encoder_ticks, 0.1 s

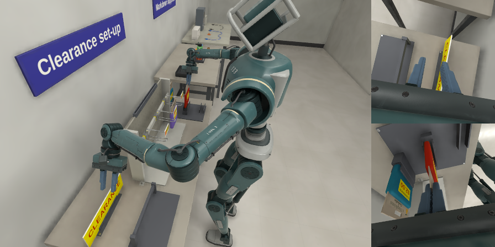R joints 47 67 -50 77 -81 87 -92, 448 -413 215, -4 41 -91, -99 -11 0, 2. L joints 66 64 -73 85 -127 97 116, 466 520 242, -6 50 -86, 99 11 0, 30. Torso joints 480. Base. Camera 78 868 900, 22 -75 -62, -95 -30 3
2578,2809,1482,2929,1132,3033,997,2,2795,2778,1215,3017,604,3156,3365,30,480,0,0,2048

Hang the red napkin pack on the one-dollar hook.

2595,2833,1495,2979,1147,3059,1038,3,2795,2778,1215,3017,604,3156,3365,30,480,0,0,2048
